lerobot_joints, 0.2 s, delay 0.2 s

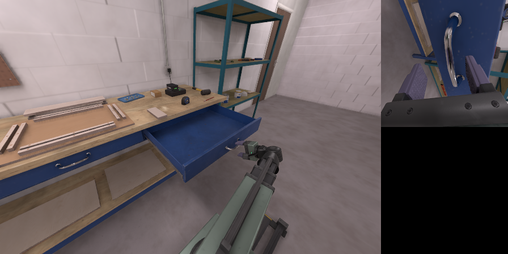R joints 83 48 48 65 -83 3, 278 -492 794, 91 0 -41, 41 0 91, 66. Torso joints 400. Base. Camera 24 112 1304, 65 -55 -52, -65 -76 0
{"j1.pos": 82.9, "j2.pos": 47.7, "j3.pos": 47.7, "j4.pos": 65.4, "j5.pos": -83.3, "j6.pos": 3.2, "grip.pos": 70, "t1.pos": 400.0, "forward.pos": 0.0, "left.pos": 0.0, "turn_left.pos": 0.0}

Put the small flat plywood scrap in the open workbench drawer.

{"j1.pos": 84.2, "j2.pos": 47.1, "j3.pos": 47.1, "j4.pos": 65.4, "j5.pos": -84.5, "j6.pos": 2.7, "grip.pos": 70, "t1.pos": 400.0, "forward.pos": 0.0, "left.pos": 0.0, "turn_left.pos": 0.0}
